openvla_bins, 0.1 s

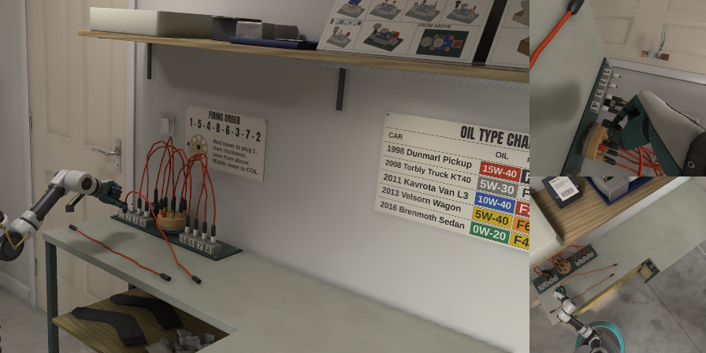R -520 105 2154, 76 51 40, -32 -25 92, 3, tips 18 33 124, 16 58 126, 6 45 63, -11 43 56, -22 41 51. Base. Camera 1595, 6 -97 -25

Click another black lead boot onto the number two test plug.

128 128 127 128 128 128 1 128 128 128 128 128 128 128 128 128 128 128 128 128 128 128 130 143 135
